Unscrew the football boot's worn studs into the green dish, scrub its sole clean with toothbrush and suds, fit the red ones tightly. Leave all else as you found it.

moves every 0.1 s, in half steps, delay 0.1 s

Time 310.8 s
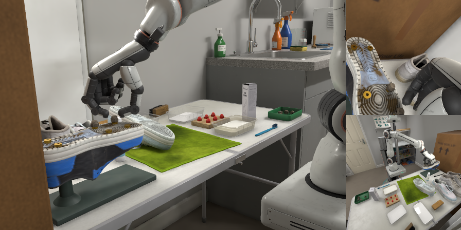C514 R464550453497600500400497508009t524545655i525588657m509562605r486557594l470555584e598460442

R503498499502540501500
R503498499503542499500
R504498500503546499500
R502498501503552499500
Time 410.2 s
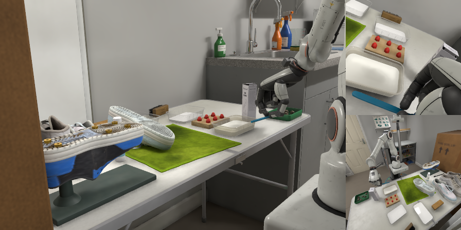C514 R585576546490599493446500584000t524552655i526578657m509564589r486561580l469559573e602462437

R414468426501466498500t501508496i501493496
R404470420501464498500t501509496i501492496
R403472417501464498500t502510495i502491495
R405472418500464500500t501511495i502490495
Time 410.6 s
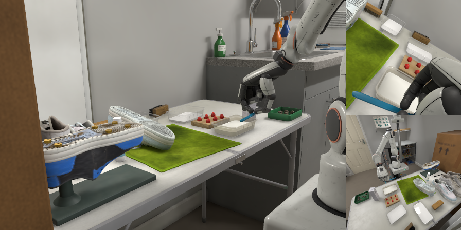C514 R568571532494600493429500570000t524552655i526578657m509564589r486561580l469559573e600460427

R403470417500462500500i502490494
R403470417500462500500
R407472419499464502500
R405472418499464502500
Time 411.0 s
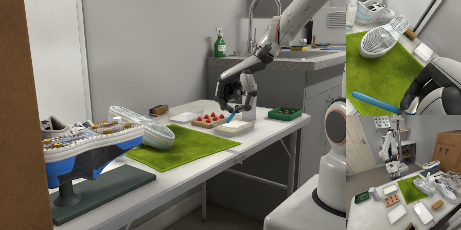C514 R548565515497600494412501548000t524553655i526578657m509564589r486561580l469559573e600460415

R406472416499464502500
R406470416501464503500
R403470417501464503500
R403470417499464502500
